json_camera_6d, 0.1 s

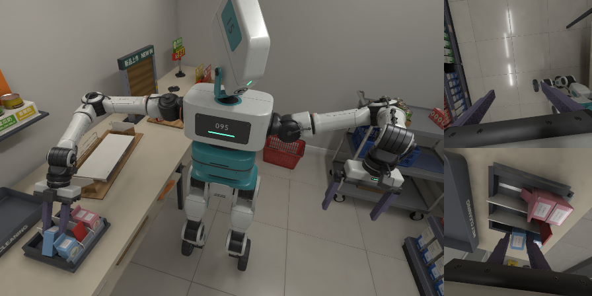R -566 282 792, -18 97 13, 98 19 -4, 44. L 381 185 701, -7 79 60, -97 -19 14, 128. Base. Camera 851, 7 -79 -60
{"right": {"position": [-0.566, 0.282, 0.792], "rotation": [0.062, -0.125, 0.990, 0.982, 0.186, -0.038], "gripper": 0.044}, "left": {"position": [0.381, 0.185, 0.701], "rotation": [-0.225, 0.576, -0.786, -0.972, -0.191, 0.139], "gripper": 0.128}, "base": [0.000, 0.000, 0.000]}

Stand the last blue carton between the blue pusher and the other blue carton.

{"right": {"position": [-0.566, 0.282, 0.792], "rotation": [0.060, -0.116, 0.991, 0.982, 0.187, -0.038], "gripper": 0.041}, "left": {"position": [0.381, 0.185, 0.702], "rotation": [-0.225, 0.576, -0.786, -0.972, -0.191, 0.138], "gripper": 0.128}, "base": [0.000, 0.000, 0.000]}
